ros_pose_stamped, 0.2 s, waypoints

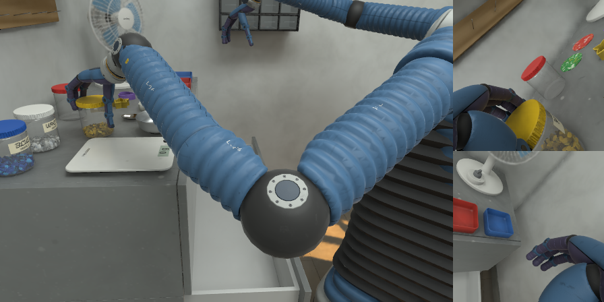R 823 4 675, 0 0 -100, 100 0 0, 116, tips 15 -27 139, 23 111 142, 6 111 142, -11 111 137. L 746 678 552, 32 9 -94, -91 -24 -33, 87, tips 14 11 143, 23 -91 142, 6 -90 142, -10 -90 137. Camera -31 1040 823, 59 -68 -43, -75 -66 1
right_pose: {position: {x: 0.8233, y: 0.0037, z: 0.6748}, orientation: {x: -0.707, y: -0.707, z: 0.002, w: 0.000}}
right_gripper: {position: 0.1162}
right_thumb: {thumb_x: 0.0150, thumb_y: -0.0270, thumb_z: 0.1387}
right_index: {index_x: 0.0230, index_y: 0.1107, index_z: 0.1422}
right_middle: {middle_x: 0.0061, middle_y: 0.1110, middle_z: 0.1421}
right_ring: {ring_x: -0.0106, ring_y: 0.1115, ring_z: 0.1375}
left_pose: {position: {x: 0.7458, y: 0.6777, z: 0.5523}, orientation: {x: -0.782, y: 0.600, z: -0.103, w: 0.135}}
left_gripper: {position: 0.0869}
left_thumb: {thumb_x: 0.0141, thumb_y: 0.0115, thumb_z: 0.1427}
left_index: {index_x: 0.0230, index_y: -0.0909, index_z: 0.1422}
left_middle: {middle_x: 0.0058, middle_y: -0.0900, middle_z: 0.1421}
left_ring: {ring_x: -0.0103, ring_y: -0.0900, ring_z: 0.1373}

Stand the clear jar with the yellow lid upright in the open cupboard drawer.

right_pose: {position: {x: 0.8234, y: 0.0038, z: 0.6747}, orientation: {x: -0.707, y: -0.707, z: 0.001, w: 0.000}}
left_pose: {position: {x: 0.7458, y: 0.6776, z: 0.5524}, orientation: {x: -0.782, y: 0.600, z: -0.103, w: 0.135}}
left_gripper: {position: 0.0818}
left_thumb: {thumb_x: 0.0151, thumb_y: 0.0095, thumb_z: 0.1427}
left_index: {index_x: 0.0230, index_y: -0.0899, index_z: 0.1421}
left_middle: {middle_x: 0.0068, middle_y: -0.0900, middle_z: 0.1420}
left_ring: {ring_x: -0.0103, ring_y: -0.0850, ring_z: 0.1373}
